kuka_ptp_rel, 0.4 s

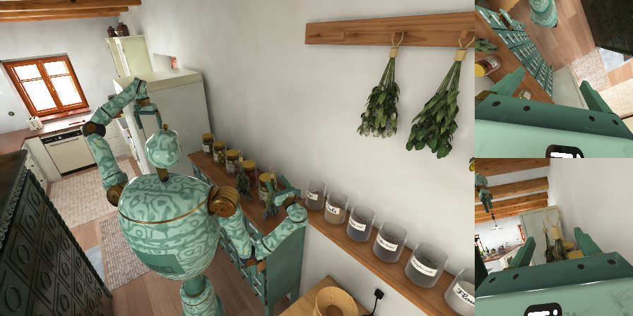R joints -4 10 69 123 -90 100 -80, 271 -423 1580, 76 55 35, 58 -81 0, 77. L joints 157 31 -122 74 -103 152 155, 353 241 1828, 0 0 -100, 0 100 0, 110. Torso joints 763. Camera -655 -487 2260, 84 22 -50, 21 -97 -8

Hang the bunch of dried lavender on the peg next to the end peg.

R: PTP_REL {A1 3.87, A2 -0.90, A3 -5.52, A4 1.42, A5 -4.50, A6 -3.58, A7 2.65}
R: GRIP(43.7)
L: PTP_REL {A1 0.00, A2 0.03, A3 0.09, A4 0.11, A5 0.03, A6 -0.03, A7 0.15}
